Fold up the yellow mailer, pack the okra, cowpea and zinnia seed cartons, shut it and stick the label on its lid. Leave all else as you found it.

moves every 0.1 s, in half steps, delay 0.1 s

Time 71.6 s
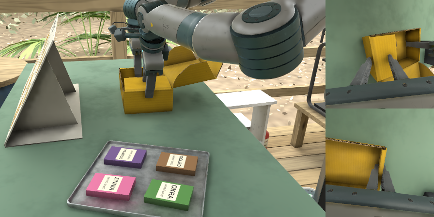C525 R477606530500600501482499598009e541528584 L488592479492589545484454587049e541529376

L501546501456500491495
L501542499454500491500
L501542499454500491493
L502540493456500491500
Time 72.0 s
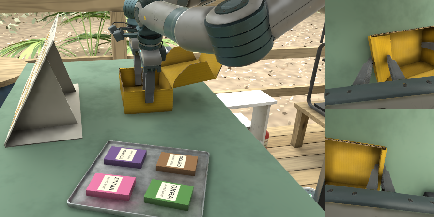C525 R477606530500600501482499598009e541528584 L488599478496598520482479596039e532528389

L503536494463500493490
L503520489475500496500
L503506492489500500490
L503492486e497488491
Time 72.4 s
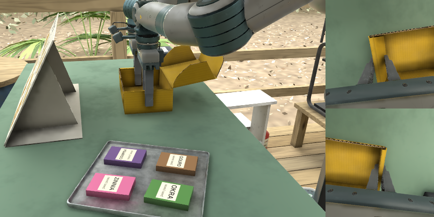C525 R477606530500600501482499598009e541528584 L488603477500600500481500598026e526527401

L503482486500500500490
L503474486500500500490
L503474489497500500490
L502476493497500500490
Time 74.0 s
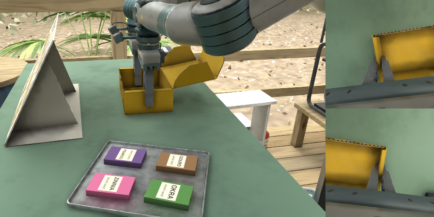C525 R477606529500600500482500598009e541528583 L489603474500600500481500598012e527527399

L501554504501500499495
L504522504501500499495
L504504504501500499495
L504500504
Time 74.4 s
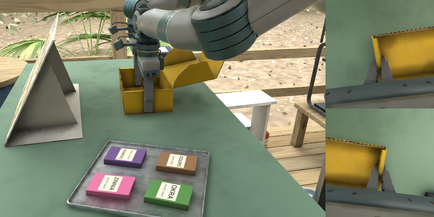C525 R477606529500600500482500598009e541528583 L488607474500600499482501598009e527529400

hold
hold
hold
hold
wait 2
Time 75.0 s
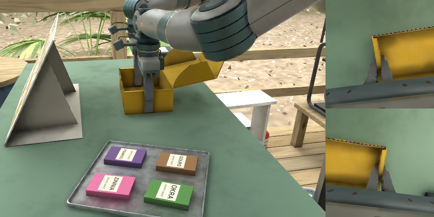C525 R477606529500600500481500598009e541528584 L489607474500600500481500598009e527529399

Re499508496 Le496500504
hold
Re497516497 Le494506503
R503514503e499518499 Le494512503
Re497522500 Le494516500
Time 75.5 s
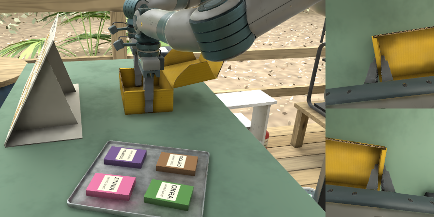C525 R477606529500600500481500598009e541528584 L489607474500600500481500598009e527529399

Re497522500 L501498504e494516500
Re497524500 Le494518500
Re496526501 Le493520501
Re496528501 Le492520500
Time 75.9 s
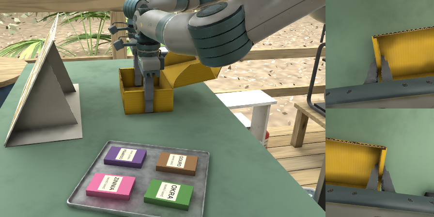C525 R477606529500600500481500598009e540531585 L489607474500600500481500598009e526532398

Re496530501 Le492522500
R503512503e496530501 Le492524500
Re494532503 Le492526500
Re494532503 Le492526500
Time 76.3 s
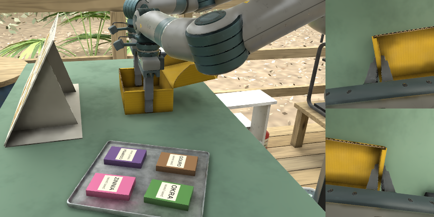C525 R477606529500600500481500598009e539535587 L489607474500600500481500598009e525535398

Re494532503 Le492526500
Re494532503 Le492526500
Re493534501 Le490528501
Re493536501 Le490530501
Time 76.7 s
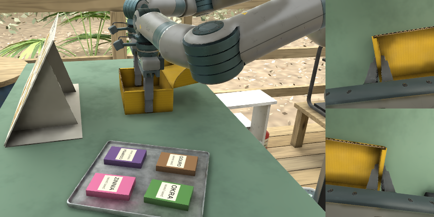C525 R477606529500600500481500598009e538539588 L489607474500600500481500598009e524540397

Re493536501 Le490530501
Re494536500 L503498503e491530503
Re494534500 Le491528503
Re494532500 Le491528503
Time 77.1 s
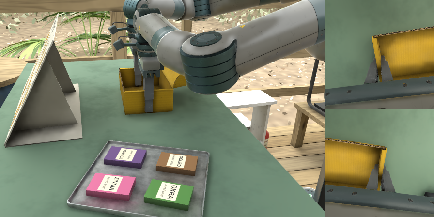C525 R477606529500600500481500598009e537544589 L489607474500600500481500598009e522544396

Re494532500 Le491528503
Re493534498 Le493528504
Re494534497 Le493528504
Re494532497 Le491526505
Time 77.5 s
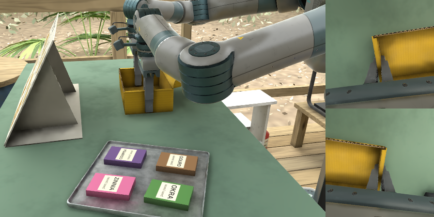C525 R477606529500600500481500598009e536549590 L489607474500600500481500598009e521549396

Re494532497 Le491526505
Re494532497 Le491526505
R504514502e494532497 Le491526505
Re494532497 Le493528507
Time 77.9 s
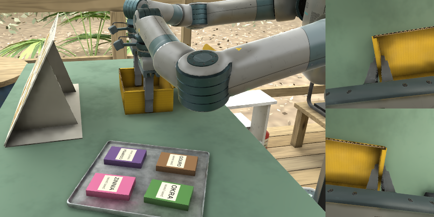C525 R477606529500600500481500598009e535553590 L489607474500600500481500598009e520554397

Re496532496 Le493526507
Re496532496 Le493524507
Re496530496 Le493522507
Re496528496 L503500503e494522505
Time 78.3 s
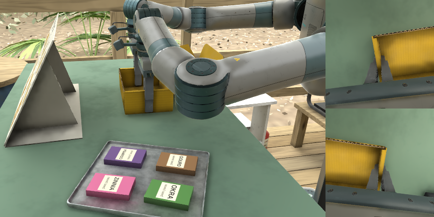C525 R477606529500600500481500598009e534557590 L489607474500600500481500598009e519558397

Re496526496 Le496518507
Re499524496 Le496516507
Re499522496 Le497514506
Re499520496 Le497514506
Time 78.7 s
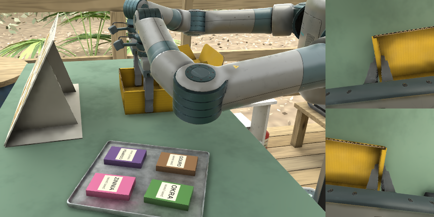C525 R477606529500600500481500598009e533560589 L489607474500600500481500598009e518561398

Re499518496 Le497512506
Re500516497 Le497510506
R504516502e500514497 Le497508503
hold
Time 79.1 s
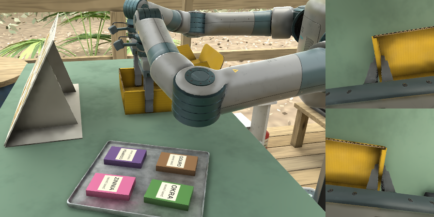C525 R477606529500600500481500598009e533561589 L489607474500600500481500598009e518562398

hold
hold
hold
R513508505500502500517e503500509 L503500503500502500517
R522500506500504500500e505484520 L504498504500504500500e500488497
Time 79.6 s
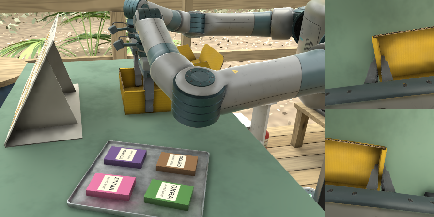C525 R477606529500600500481500598009e533562589 L489607474500600500481500598009e518563398

R522490506e506474521 L504488502e499468496
R514466503e502456511 L504470502e497446497
R506442500 L504442499
R501420501e496468496 L501418499e501398499
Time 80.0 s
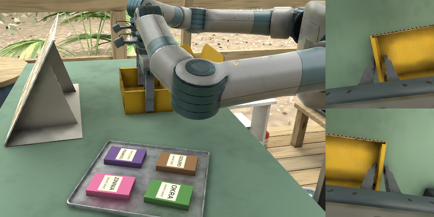C525 R479604530500600500483500599026e534557592 L489605475500600500483500599026e517558397

R501402501e506384497 L500402494500504500500e507380496
R503398509500500500506e511370500 L499398487500512500533e512388492
R500404527e521368513 L498414466500532500500e518426481
R501426551499500499509e523420525 L494436440500554500540e527446461
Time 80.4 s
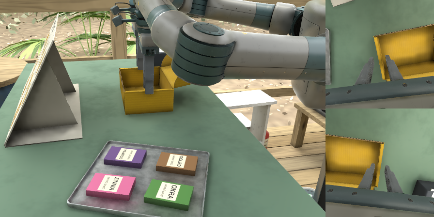C525 R479588530500600501483499599032e534542592 L489589473500600500487500599053e519540396

R497452576 L487462413499576499540e533470442
R497470596499500499509 L484482395499592499531e538496426
R498480609 L483498382499602499500e538518424
R499484613500500500507 L482508375500608500500e541530421
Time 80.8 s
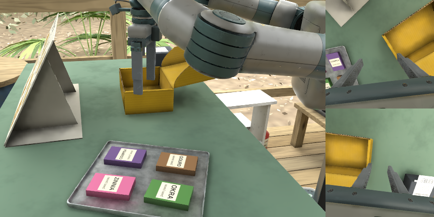C525 R479580543501600500483500599050e539531599 L486582458500600500532500595108e524533387

R500486609 L482518372500610500500e545536420
R499488599501500501503 L482524369500610500500e545532428
R499490578 L481526368499608501500
R499494555 L481526371499606501500
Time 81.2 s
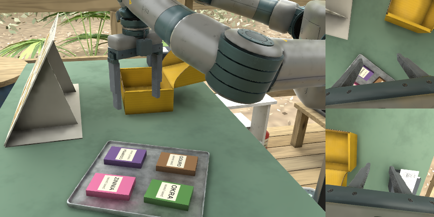C525 R478578562500600500483500599060e545531610 L483586436501600501583499555108e532538372

R500494530 L482526375499604501500
L484524383499596501500
R501498504 L488518408499576501500
L492512436499552501500
